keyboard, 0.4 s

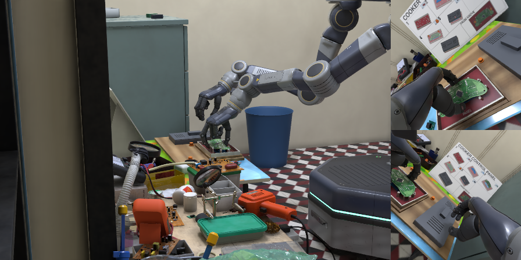R 34 493 2335, -24 96 -13, -85 -27 -45, 22, tips 15 29 124, 24 66 126, 6 65 125, -10 40 66, -22 39 60. L 65 540 2114, -4 100 -1, 97 4 24, 52, tips 15 -13 124, 23 -79 125, 6 -80 125, -10 -41 62, -22 -40 56. Base. Camera 903, 0 23 97, 100 2 0

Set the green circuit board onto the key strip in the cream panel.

L> d2 f1 x15
